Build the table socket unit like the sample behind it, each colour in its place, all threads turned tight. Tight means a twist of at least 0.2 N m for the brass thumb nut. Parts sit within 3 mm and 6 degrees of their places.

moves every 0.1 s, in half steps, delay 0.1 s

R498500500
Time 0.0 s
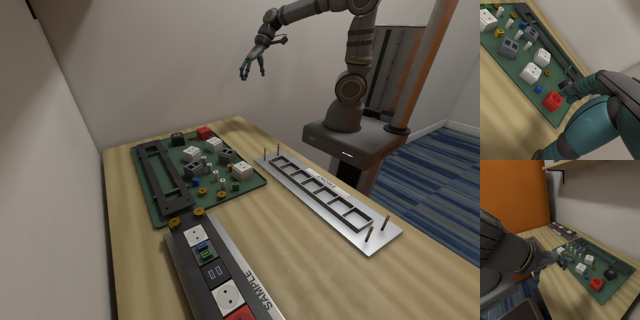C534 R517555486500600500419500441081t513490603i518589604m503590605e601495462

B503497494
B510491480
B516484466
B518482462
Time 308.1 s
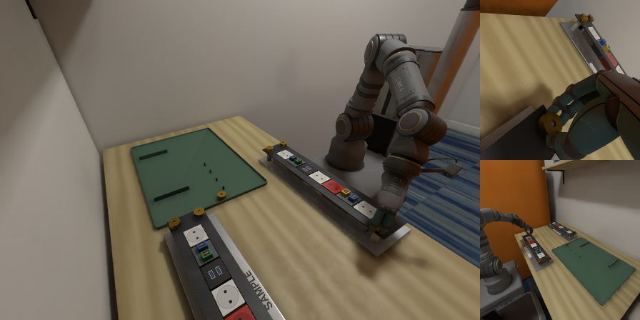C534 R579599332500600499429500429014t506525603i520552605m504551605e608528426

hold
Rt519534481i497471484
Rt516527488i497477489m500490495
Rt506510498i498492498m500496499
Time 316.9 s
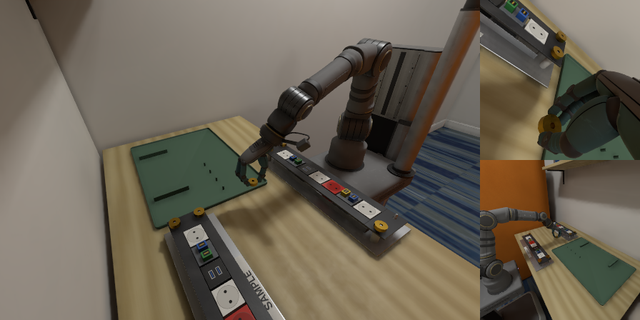C534 R512592364500600500404500473019t512521604i518553606m503552605e596530422

R602498470500448498500
R606498470500448498500
R610498467500450498500t501510497i499493497m501496498
R614500466500450498500t501512497i499492497
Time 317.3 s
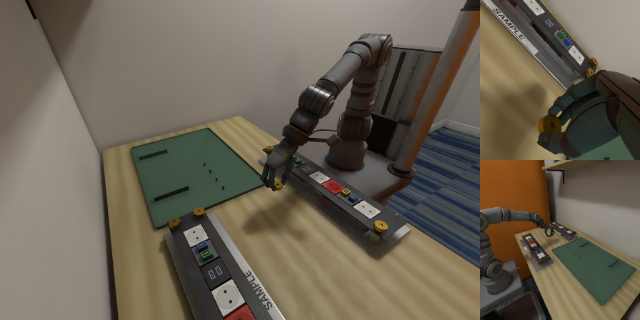C534 R528592359500600500415500447019t512521604i518553606m503552605e601527431

R618500466500450500500m500495498
R622500465500448500500t502513497
R625498462500448500500t501510498i500493498m500497499
R629498462500448498500t502512497m500496498
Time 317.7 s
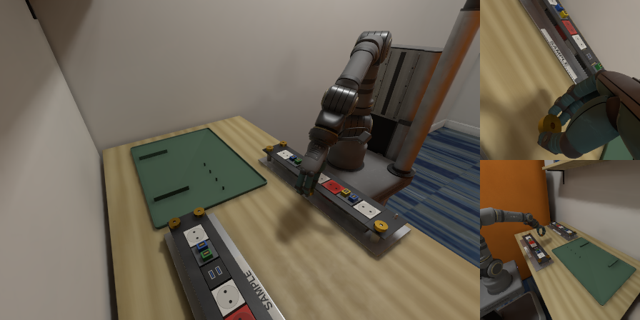C534 R547592353500600500433500426018t513521604i518553605m503552605e604526438

R631500461500450498500t501513497i500492498
R635500461500450498500
R637500460500450498500i499492497
R635500461500452498500
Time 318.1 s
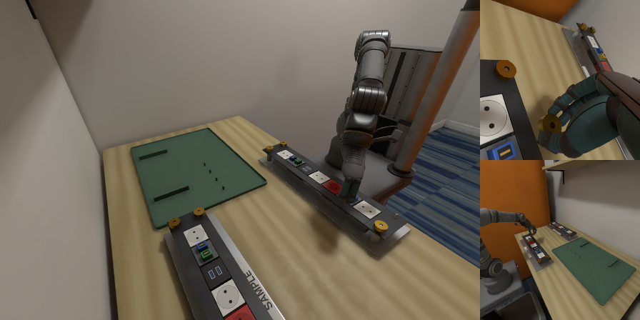C534 R570592346500600500459500409018t513522604i518553605m503551605e606526442

R622504465500456498500
R602508470500464498500
R566508481500476498500t501511497m501497499
R535506490t501508498i500494498m501498499
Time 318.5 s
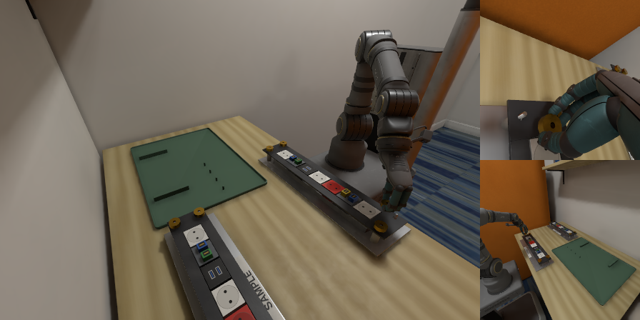C534 R588593341500600500479500402018t513522604i518553605m503551605e606526441

hold
hold
hold
hold
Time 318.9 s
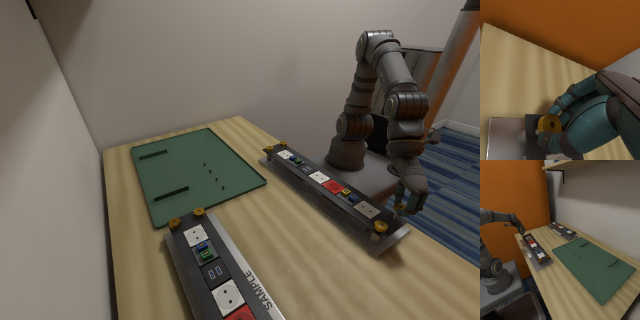C534 R592594339501600500485500401019t513521604i518553605m504552605e606526440

hold
hold
R496498501
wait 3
R496504499502500502500
R495508497504498501500
R495510497
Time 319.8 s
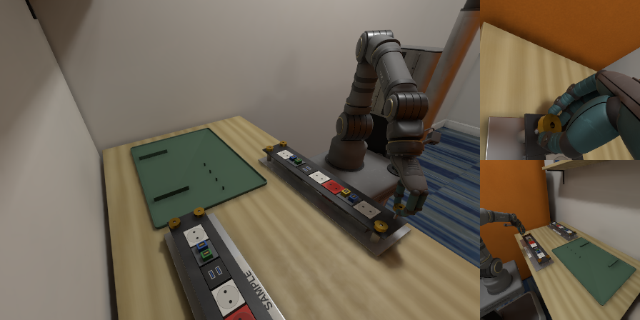C534 R592594339500600501485501401019t513521604i518553605m504552605e606526440

R496510499
R496510501502500500500
R498510500
R498510500
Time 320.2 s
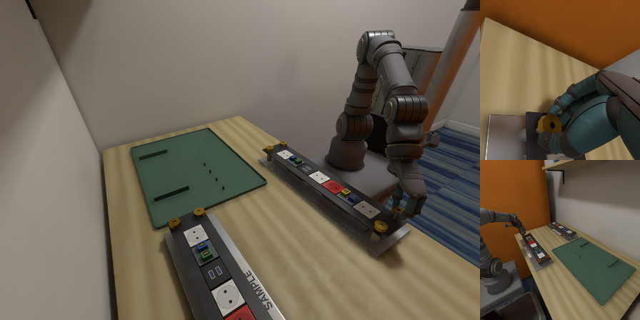C534 R592596339500600502486502401019t513521604i518553605m504552605e606526438

R498510500
R498508500
R498508500
hold
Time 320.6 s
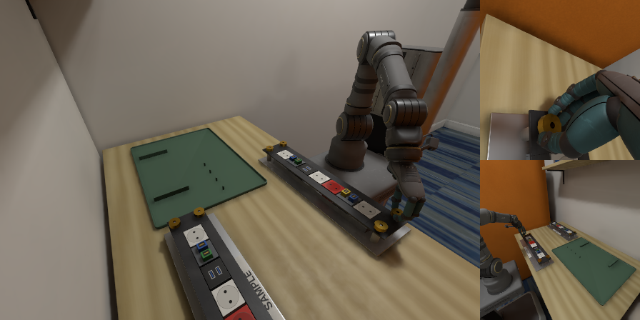C534 R592597339500600503485503401019t513521604i518553605m504552605e606526437

hold
Ri499495499
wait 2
Rt500505499i500497499m500499500
R498498500t500499500i501500500m500499500
Ri500501500m500501500
R498500502500498500500t500498500i500502500m500502500
R498502502498488500500t500498500i500502500m500503500
R498504502498476500500t500497500i500503500m500503500
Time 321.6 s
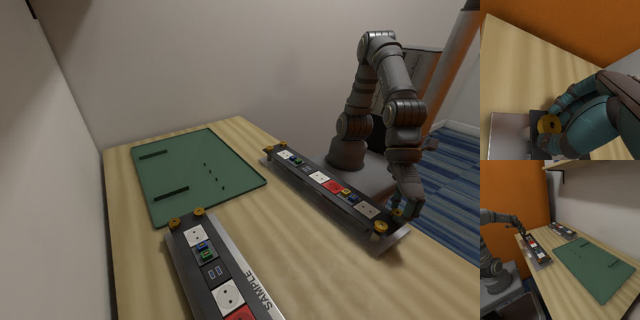C534 R592598339500600503486503401023t513519604i518555605m503553605e606526437

R498504502498466500500t500492500i500509500m500511500
R498504502498460498500t500493500i500510500m500511500
R496504503496460499500t500496500i499508500m500509500
R496504503496454499500
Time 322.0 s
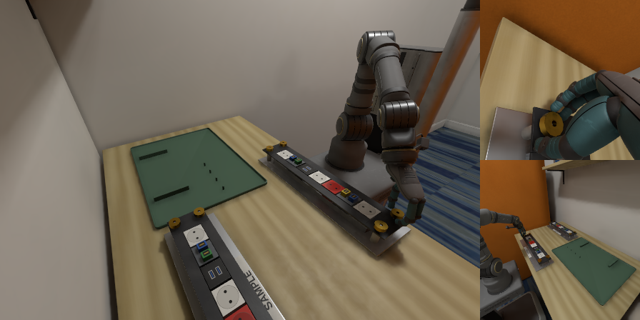C534 R592599339500600502501502400037t513513604i518562605m503562605e606526437

R498502502498434500500
R498500502498410500500i500501500
R498500500498390500500
R498498498498380498500
